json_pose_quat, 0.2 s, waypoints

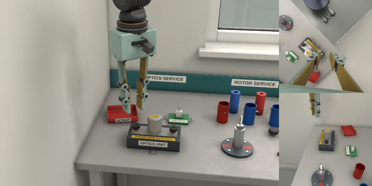R 727 -482 202, -1 2 -100, 79 62 1, 37. Base. Camera 572 499 745, 12 -88 -46, -99 -14 0
{"arm": {"position": [0.727, -0.482, 0.202], "rotation": [0.008, -0.439, -0.899, -0.008], "gripper": 0.037}, "base": [0.000, 0.000, 0.000]}

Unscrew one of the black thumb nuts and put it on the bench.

{"arm": {"position": [0.732, -0.536, 0.184], "rotation": [-0.001, -0.501, -0.866, 0.000]}}
